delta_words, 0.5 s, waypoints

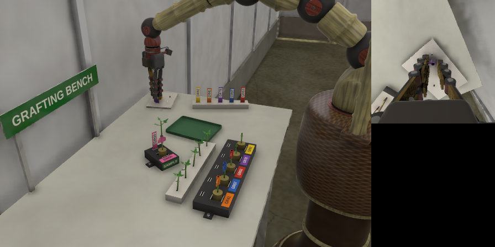R -141 611 1413, 0 100 -1, -67 0 75, 18. Base. Camera 669, -1 48 88, 100 1 0

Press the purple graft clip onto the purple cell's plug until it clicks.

R left 1 down 10 near 2 ccw 7 B500500500
